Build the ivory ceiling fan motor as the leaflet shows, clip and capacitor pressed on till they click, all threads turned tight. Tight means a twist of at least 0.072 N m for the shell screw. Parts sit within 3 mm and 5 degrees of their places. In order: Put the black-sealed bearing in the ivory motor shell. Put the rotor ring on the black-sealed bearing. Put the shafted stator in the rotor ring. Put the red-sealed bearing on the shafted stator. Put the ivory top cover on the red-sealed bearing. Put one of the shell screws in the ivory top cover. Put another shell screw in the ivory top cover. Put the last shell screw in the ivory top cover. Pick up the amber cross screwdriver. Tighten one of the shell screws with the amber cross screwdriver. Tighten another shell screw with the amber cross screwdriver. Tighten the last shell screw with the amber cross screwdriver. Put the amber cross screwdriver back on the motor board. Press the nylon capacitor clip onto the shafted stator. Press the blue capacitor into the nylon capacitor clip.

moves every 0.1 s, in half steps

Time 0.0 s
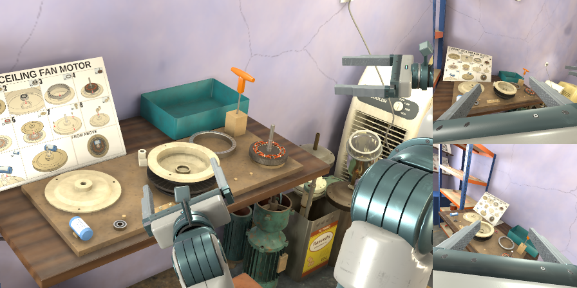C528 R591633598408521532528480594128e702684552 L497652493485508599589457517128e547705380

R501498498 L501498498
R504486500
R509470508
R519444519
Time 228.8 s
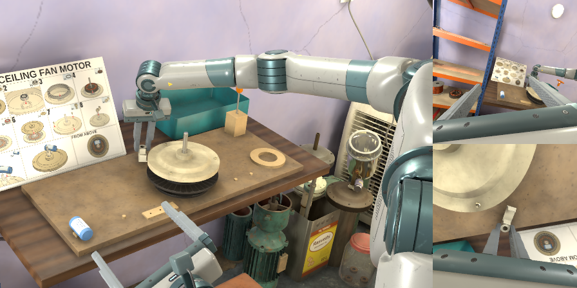C528 R466717630493597525404500474022e552633596 L478652447447508584575457551128e570705364

R518416485500578500500
R530422478501582498500
R536432471500584500500
R543440468498588499500
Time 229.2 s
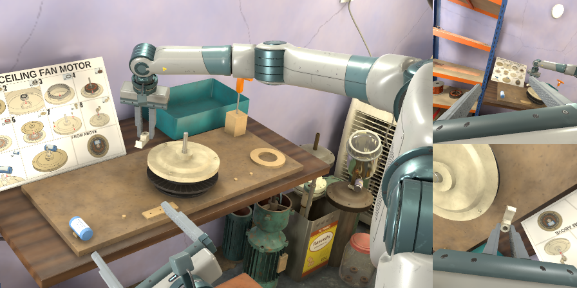C528 R469706628503597526401500512022e550627595 L478652447447508584575457551128e570705364

R547444461498592499500
R550446456499594497500
R554446449501594498500
R555444447501596498500
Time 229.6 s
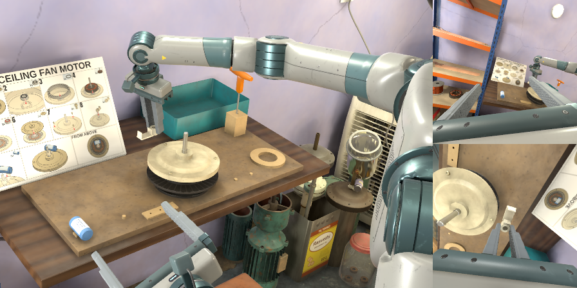C528 R477696621516597520423500564022e550624597 L478652447447508584575457551128e570705364

R557444445500596500500
R557442445498594499500e519484519
R555444444498594499500e529470525
R553444443498594499500e529454529
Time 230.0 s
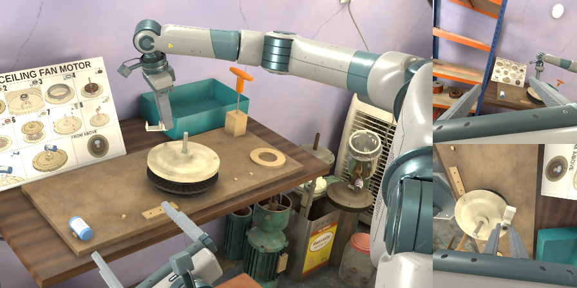C528 R484688614523597511460499592022e555622600 L478652447447508584575457551128e570705363

R553446443498596499500e538440534
R550448444498596499500e540446534
R547454449498596499500e546462532
R540460454498594499500
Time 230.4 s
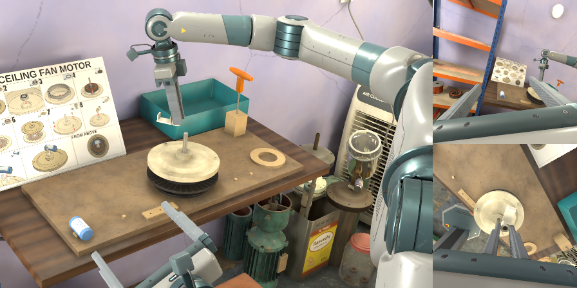C528 R493679604525597496519499598022e562613606 L478652447447508584575457551128e570705363

R537472459498586499500
R530484462498574499500
R522508471498556499500
R513528482498542499500
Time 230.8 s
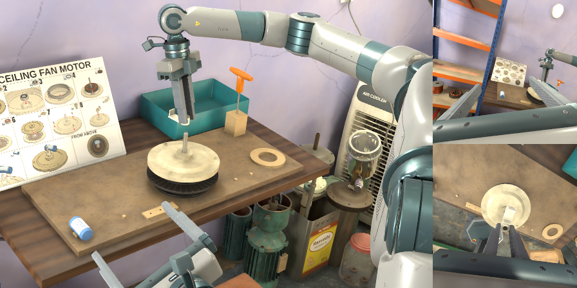C528 R498676598521597485559500581022e569613611 L479652447447508584575457551128e570705364

R505528491
R502518497
hold
hold
